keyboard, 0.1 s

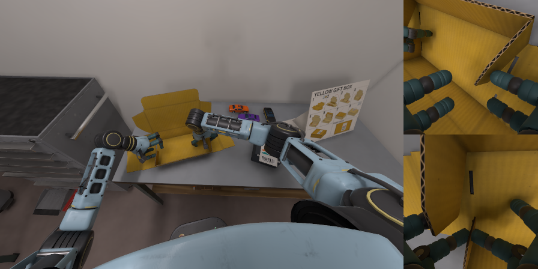R 18 593 414, 19 95 24, -94 24 -22, 65, tips 19 -27 111, 19 54 126, -19 7 117, -19 -8 118. L -204 556 334, 53 79 32, -67 62 -41, 39, tips 19 28 112, 19 -27 112, -19 -27 112, -19 27 112. Base. Head -12 53. Camera 623, 0 80 60, 100 0 0

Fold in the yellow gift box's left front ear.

R> x3 L> d13 f3 s4 e3 x1
